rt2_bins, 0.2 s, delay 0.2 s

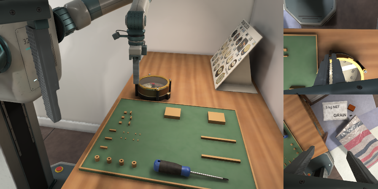R 428 -487 348, 0 0 -100, -58 -81 0, 92. L 408 224 80, -1 0 -100, -16 99 0, 7. Base. Camera 626 -665 508, -19 86 -48, 98 21 0

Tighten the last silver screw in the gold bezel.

0 128 128 128 128 128 128 72 128 128 128 129 129 69 254 128 128 128
